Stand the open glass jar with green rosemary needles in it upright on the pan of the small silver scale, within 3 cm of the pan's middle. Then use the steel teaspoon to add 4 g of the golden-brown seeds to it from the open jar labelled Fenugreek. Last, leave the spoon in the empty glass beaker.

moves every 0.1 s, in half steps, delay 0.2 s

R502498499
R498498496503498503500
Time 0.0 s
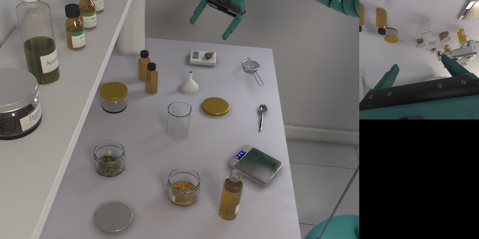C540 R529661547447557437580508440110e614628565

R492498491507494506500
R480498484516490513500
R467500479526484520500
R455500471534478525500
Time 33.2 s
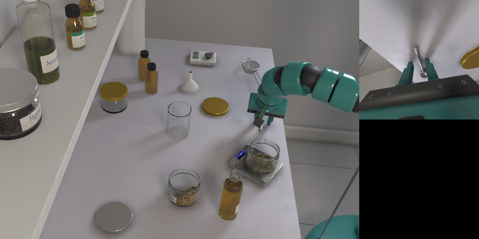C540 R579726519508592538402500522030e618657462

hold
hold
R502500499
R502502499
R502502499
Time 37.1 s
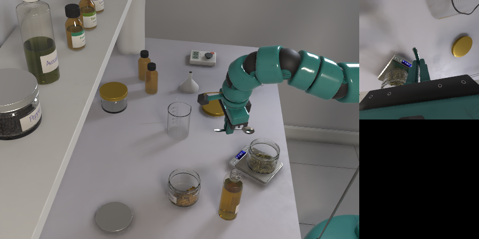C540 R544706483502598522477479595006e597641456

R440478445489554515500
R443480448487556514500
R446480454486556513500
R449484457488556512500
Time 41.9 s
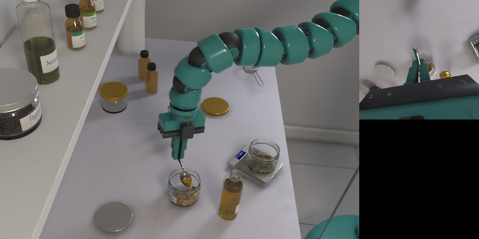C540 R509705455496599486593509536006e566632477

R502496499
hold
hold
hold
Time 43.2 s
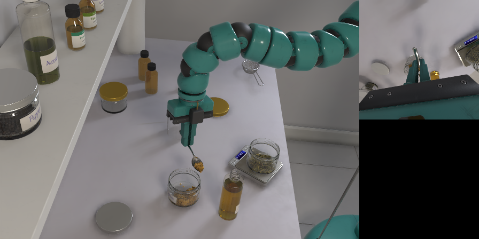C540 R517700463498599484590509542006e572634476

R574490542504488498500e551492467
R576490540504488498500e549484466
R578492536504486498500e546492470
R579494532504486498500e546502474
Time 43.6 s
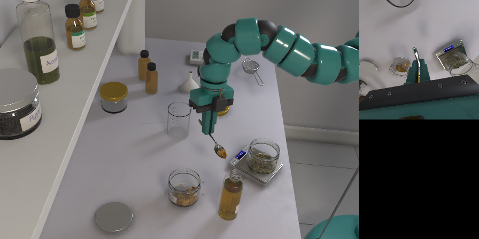C540 R532697472499599484586509550006e584637469

R580494529506486498500e545498472
R574494525508486499500e544496470
R565496514517486499500e546500461
R553496506525486502500e551500452
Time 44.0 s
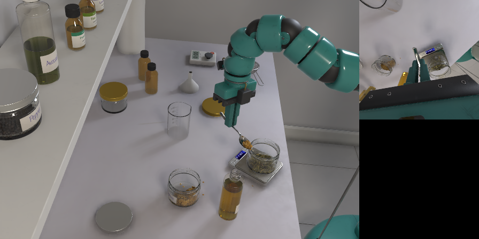C540 R547696479500599487581508558006e594636462

R533492497535488505500e558504443
R519490490544492507500e557512439
R510490483550492511500
R506490478549490514500
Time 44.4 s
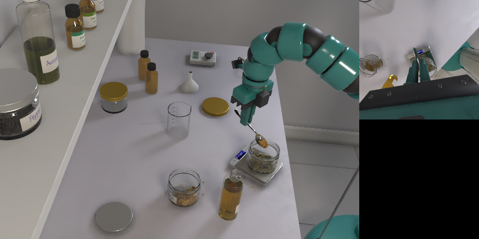C540 R556695480498600506575497566006e605636453

R502488475547490515500e557526454
R502488475545490514500e551514457
R502490475539490514500
R504492479531490513500
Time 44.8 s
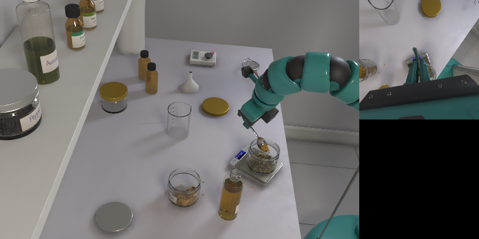C540 R557693475488591540572480566006e618641442

R506496482525492509500
R506496489518494506500
R505498491510496502500
R503498497
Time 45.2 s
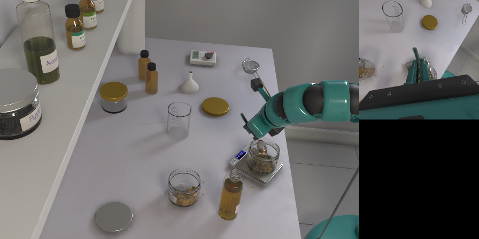C540 R557692471478578558570471565006e626645437

R502492504495502498500
R495482509486506497500
R477474512474508500500
R456470514466510506500
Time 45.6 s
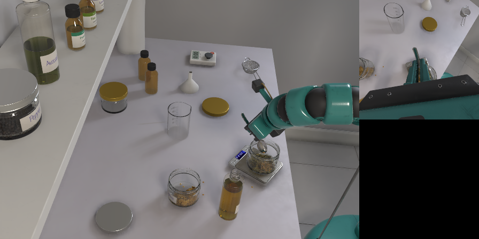C540 R557691471479579558570471565006e627646436

R431474512465508519500
R416482507468506531500
R428490505476504530500e474500526
R453494502485502521500e486516523
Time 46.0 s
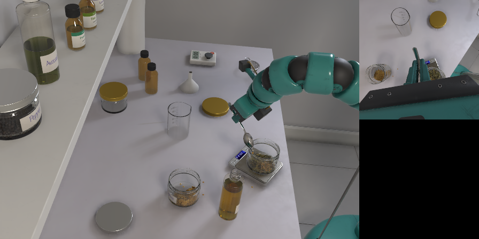C540 R546686474474588540575492565006e617638439

R478496500492500512500e495512513
Re500504504
hold
hold
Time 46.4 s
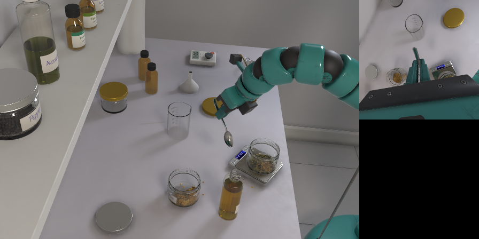C540 R537685474464588531576509564006e613639443

hold
hold
R489500494500504500500
R474502485500510500500
R453504470497514499500
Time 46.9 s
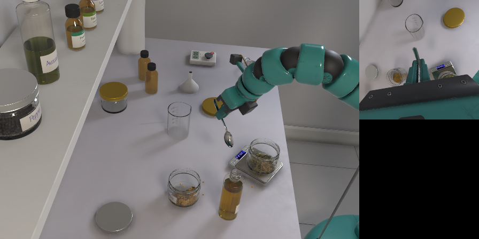C540 R536685474464588531576509564006e614639443

R436506458497518499500
R428506448496518500500
R433508444496518500500
R439506439496518502500
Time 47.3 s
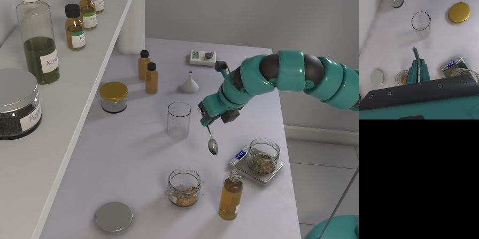C540 R525687467469588536584507554006e602639444

R448508439499518503500
R466518451504514505500
R483526466509510507500
R495524478511506506500
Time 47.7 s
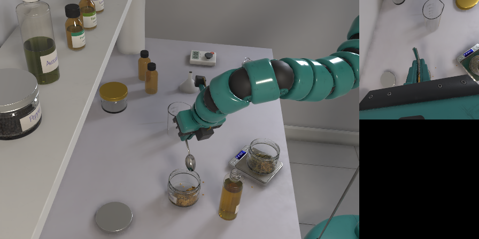C540 R512690455474588541590507543006e584634446

R501520491511502506500
R502528495511500506500
R506544498513500505500
R504542498509500505500
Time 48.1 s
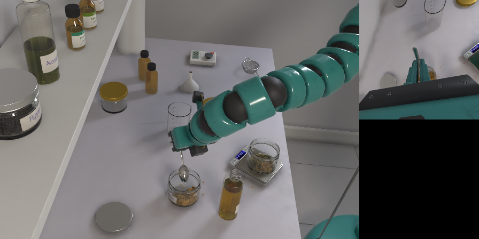C540 R510696452472582549591508540006e578634444

R503534501
R501522497496500500500
R503516497490500496500
R506516493482498493500
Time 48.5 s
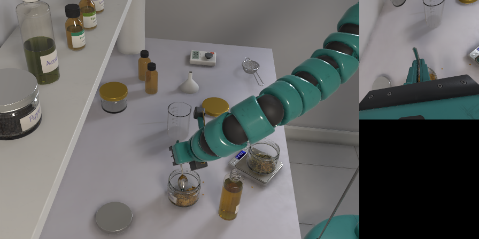C540 R511705452470579554591508540006e577637443

R509514490475498491500
R506510489475500491500
R507510486476500490500
R508508488482498493500
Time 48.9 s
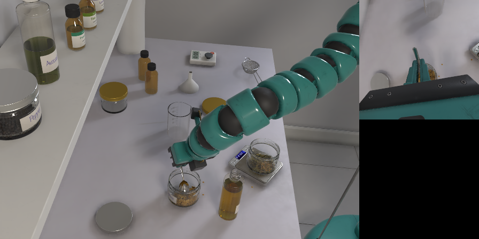C540 R511708450474587541592509539006e576638447

R508504492487498495500
R504498498487500495500
R498492505482500494500
R496492510477500492500
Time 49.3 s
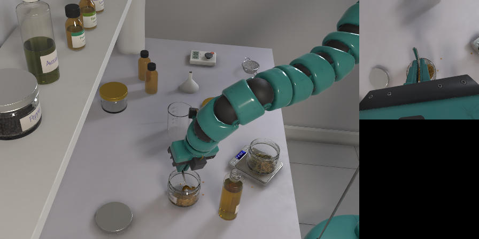C540 R512710448479593530592508539006e576638451

R499494513472500490500
R497496514469500487500e475488563
R495496515466498486500e464484574
R496492517464498487500e465484580
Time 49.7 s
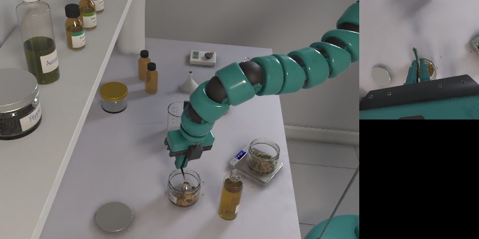C540 R511709450485598513592509537006e574637458

R496484517464500487500e467484581
R496472517473500488500
R494464518485500489500
R498474510494500492500
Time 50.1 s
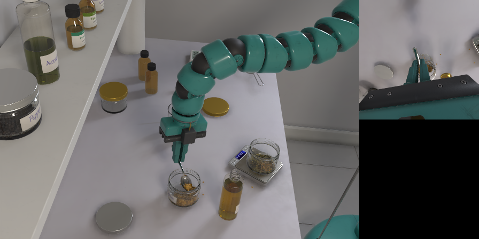C540 R510707454494599488593510536006e568634473

R502490504
hold
hold
hold
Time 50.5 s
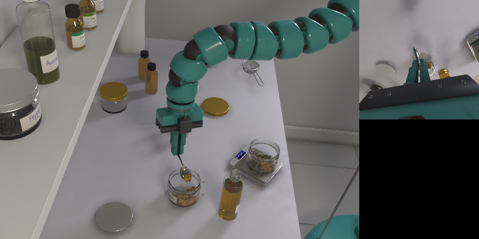C540 R509703455499599484593507535006e563630479

hold
R502496499
hold
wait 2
R506496504500498500500
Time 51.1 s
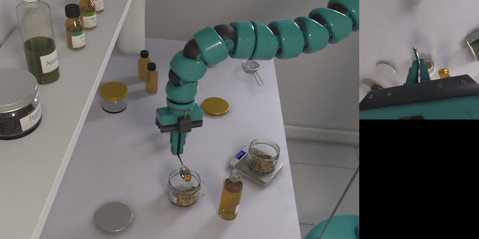C540 R509703455499599484593507535006e563630480

R513492510500496500500
R525490518501494502500
R539490525500492500500
R547486534501488502500
R558486540502486499500
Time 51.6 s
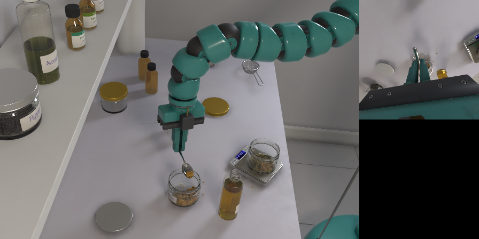C540 R511702458499599484592507538006e566632478

R566486544504486498500
R571488544504486500500
R574492542504488498500e552482465
R575492538504488498500e544474466
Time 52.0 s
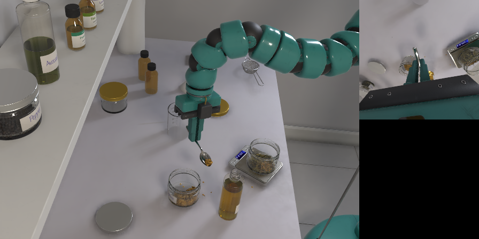C540 R522698466498599484589509546006e578637473

R579486538502486499500
R582490535504486498500e547502473
R578494530506486498500e543496473
R573496523510486498500e543496469
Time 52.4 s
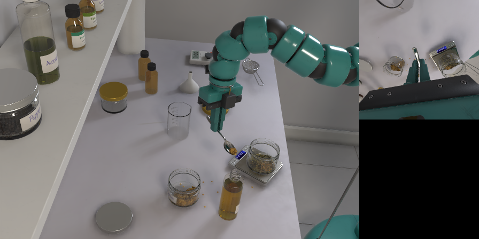C540 R538697474499599484584509553006e590636465

R563496515517486499500e547504463
R551494507525486502500e551512457
R533492497535488507500e555508444
R521492489544490507500e558508436
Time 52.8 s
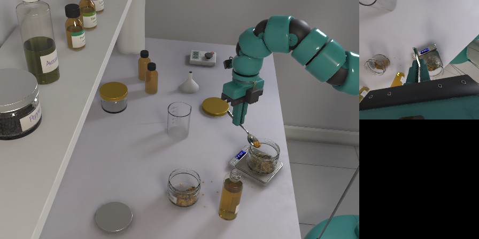C540 R552696480500600491579505562006e600635459

R510490483550492509500e560510436
R504488479549492514500e560516442
R501486476548490516500e560524453
R502488473546488515500
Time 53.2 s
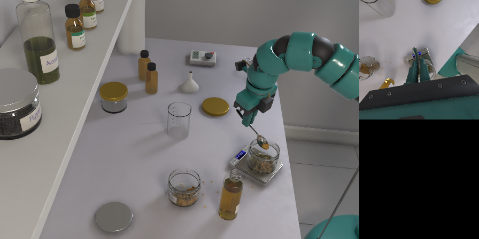C540 R557695478496598520574490566006e611637446

R502490473539488514500
R504492479531490513500
R506496482525492509500
R506498489518496506500
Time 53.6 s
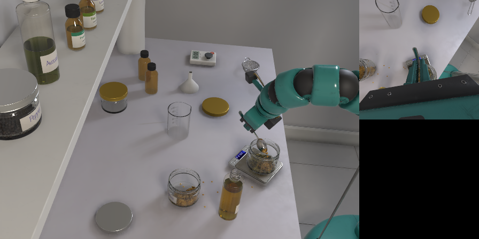C540 R557692473483585549571476566006e623643438

R504498494510498502500
R503496497
R501490502495502498500
R497482508486504497500
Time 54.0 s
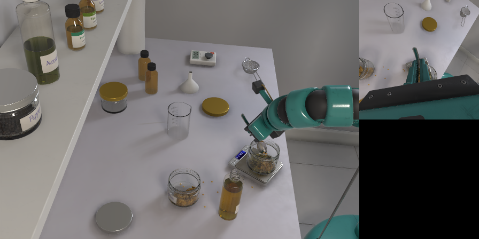C540 R558692471478577560570469565006e627648437

R478474514474508500500
R456470514466510506500
R429474511465508519500
R416482507468506531500
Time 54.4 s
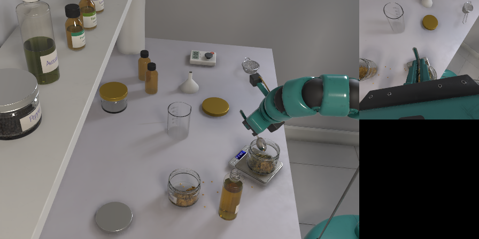C540 R556689472480583553571476566006e623644437

R431490506476504530500
R453494502485502521500
R480498500492500512500
hold
